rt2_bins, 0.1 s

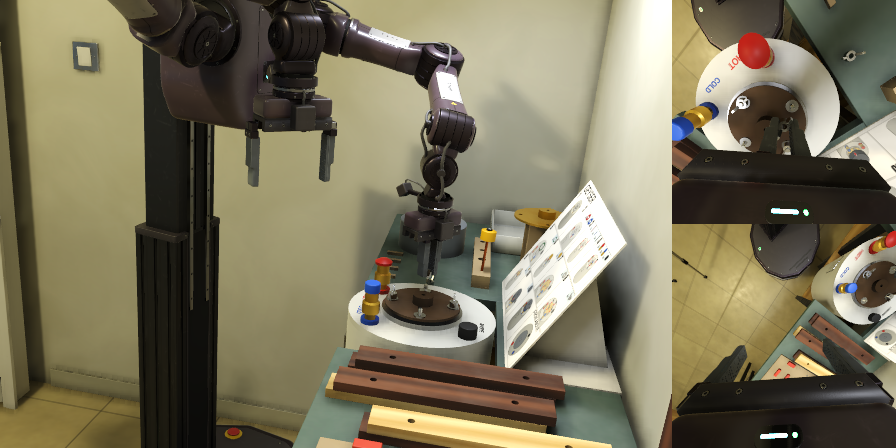R 323 -279 1158, 0 -1 -100, 58 82 -1, 110. L 454 67 916, 0 0 -100, 51 86 0, 15. Base. Camera 833 -1193 1430, -40 86 -31, 90 44 6

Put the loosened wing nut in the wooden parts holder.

0 128 128 128 128 128 128 0 124 144 128 128 128 114 255 128 128 128
